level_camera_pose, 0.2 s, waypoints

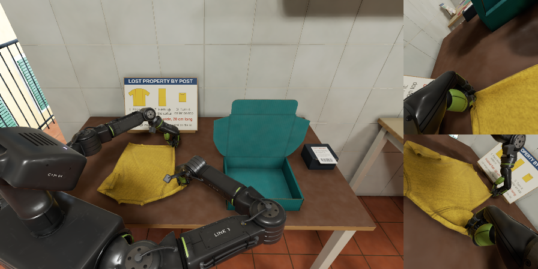R -87 747 640, -1 100 1, -46 -1 89, 0, tips 15 52 119, 23 59 126, 2 53 124, -12 50 122, -28 52 109. L -157 747 912, 1 100 0, -98 1 -19, 0, tips 17 -46 122, 21 -59 127, 3 -50 124, -12 -48 121, -27 -50 109. Base. Camera 1572, 0 60 80, 100 1 0
R478687410499600501454499589000t500500500i500500500m500500500r500500500l500500500 L461687478501600500402501481000t500500500i500500500m500500500r500500500l500500500 B500500500

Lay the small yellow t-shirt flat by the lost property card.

R479688410499600500454499589000t506527482i496474488m502490495 Lt504465477i498531485m501507496
